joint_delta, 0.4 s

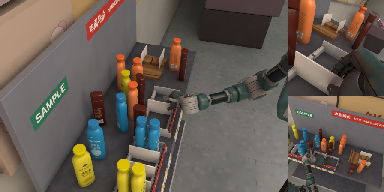R joints 24 15 -56 89 -26 -95 117, 547 -85 67, 41 -5 -91, 44 -86 25, 17, tips 15 31 124, 21 63 126, 4 62 125, -12 63 122, -27 65 109. Torso joints 879. Base. Camera 131 808 975, 41 -64 -65, -84 -54 1

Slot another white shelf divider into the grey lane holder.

R521536510593545478445510t500495501i500505500m500505501r500505500l500505500 B500500500
